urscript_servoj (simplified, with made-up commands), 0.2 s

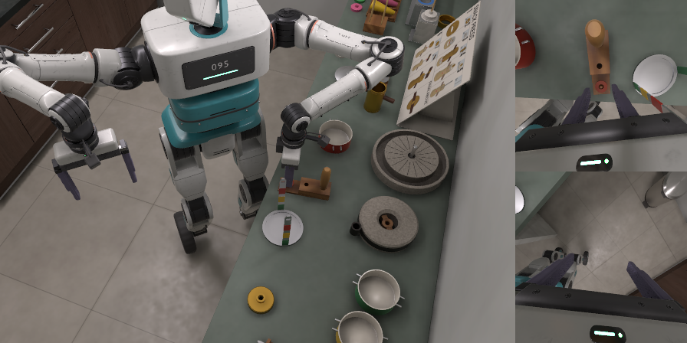R joints -9 114 29 114 -61 97 -147, 346 -372 269, 0 0 -100, 0 -100 0, 128. L joints 99 39 -107 123 -90 77 -37, 357 131 63, 0 0 -100, 86 -50 0, 52. Torso joints 389. Base. Camera 1059 -252 1197, -54 21 -81, 37 93 0
right: servoj([-0.1627, 1.9870, 0.5120, 1.9822, -1.0589, 1.6877, -2.5580])
right: rq_move(0)
left: servoj([1.7363, 0.6730, -1.8656, 2.1422, -1.5635, 1.3393, -0.6478])
left: rq_move(152)
set_torso([0.389])
set_base([0.000, 0.000, 0.0000])

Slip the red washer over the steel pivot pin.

right: servoj([-0.1618, 1.9859, 0.5118, 1.9829, -1.0592, 1.6884, -2.5577])
left: servoj([1.6856, 0.6638, -1.8966, 2.1311, -1.6296, 1.3056, -0.6369])
set_base([0.000, 0.000, -0.0005])
